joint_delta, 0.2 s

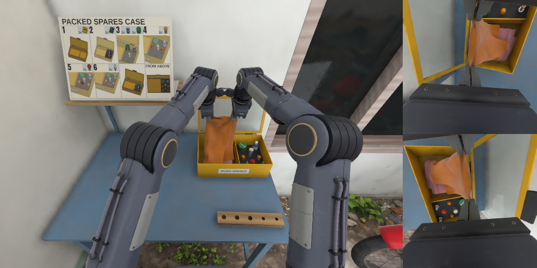R joints -17 44 -9 53 -13 67 -79, 667 -140 256, 34 8 -94, 94 0 34, 3. L joints -35 59 -21 36 -3 74 -69, 666 -30 256, 34 -8 -94, -94 0 -34, 2. Torso joints 475. Base. Head 0 41. Camera 58 -1 697, 75 0 -66, 0 -100 0

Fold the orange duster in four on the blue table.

R493484500511499512504497 L490485500513498510504502 B500500500
